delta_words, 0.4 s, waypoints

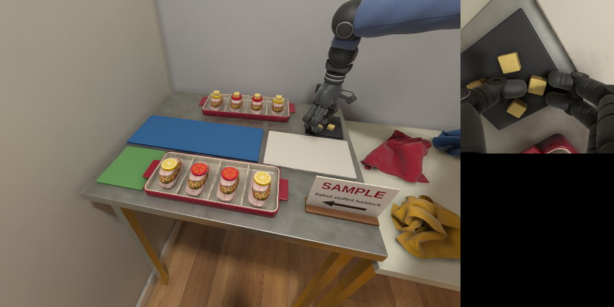R 331 459 665, 0 100 0, -79 0 -61, 25, tips 0 -25 159, 15 23 160, -15 23 160. Base. Head -2 41. Camera 475, 0 66 75, 100 0 0

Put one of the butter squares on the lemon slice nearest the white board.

R right 0 close 8t500504500i500495500m500495500 B500500500
